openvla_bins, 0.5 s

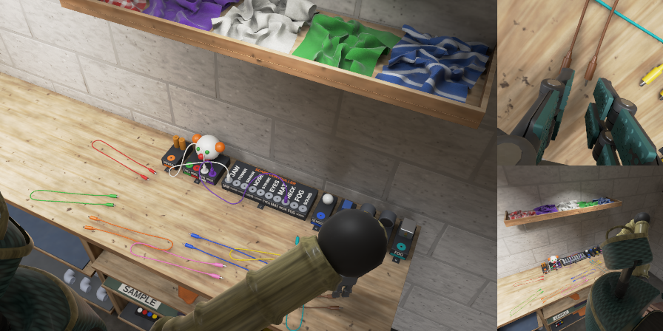R 281 376 1425, 0 66 75, -3 -75 66, 25. Camera 2249, 0 -66 -75

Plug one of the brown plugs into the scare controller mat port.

119 133 140 128 128 129 57
